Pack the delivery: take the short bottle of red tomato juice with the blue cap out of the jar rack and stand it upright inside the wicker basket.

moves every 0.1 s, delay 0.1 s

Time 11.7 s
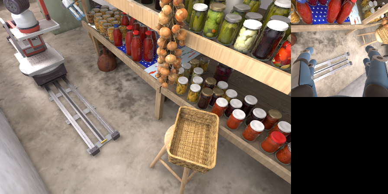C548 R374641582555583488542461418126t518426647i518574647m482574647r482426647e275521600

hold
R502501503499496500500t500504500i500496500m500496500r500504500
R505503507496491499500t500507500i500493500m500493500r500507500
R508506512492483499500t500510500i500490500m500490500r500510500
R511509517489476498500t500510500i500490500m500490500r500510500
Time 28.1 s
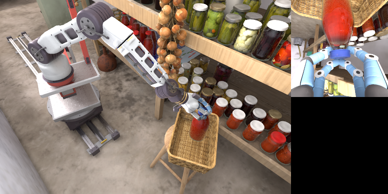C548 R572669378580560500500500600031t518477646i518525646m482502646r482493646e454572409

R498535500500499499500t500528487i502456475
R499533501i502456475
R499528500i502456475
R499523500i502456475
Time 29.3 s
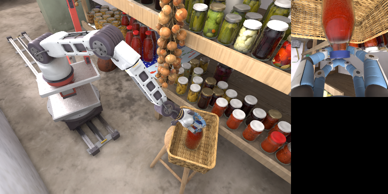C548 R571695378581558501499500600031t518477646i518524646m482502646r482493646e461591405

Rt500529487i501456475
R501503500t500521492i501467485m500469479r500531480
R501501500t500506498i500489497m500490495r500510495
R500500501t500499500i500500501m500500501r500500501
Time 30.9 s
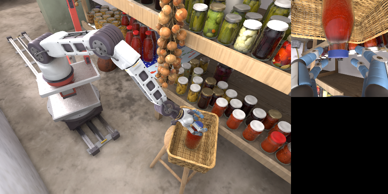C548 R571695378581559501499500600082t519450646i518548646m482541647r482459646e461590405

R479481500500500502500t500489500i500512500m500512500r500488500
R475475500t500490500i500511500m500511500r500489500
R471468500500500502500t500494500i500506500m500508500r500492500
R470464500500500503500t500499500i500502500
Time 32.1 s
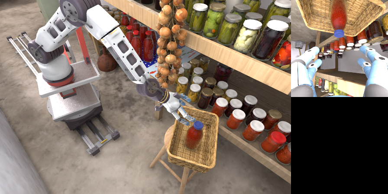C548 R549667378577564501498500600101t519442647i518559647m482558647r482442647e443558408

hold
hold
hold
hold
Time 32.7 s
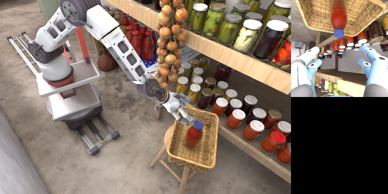C548 R549667378577564501498500600100t519442647i518558647m482558647r482442647e443559408

done
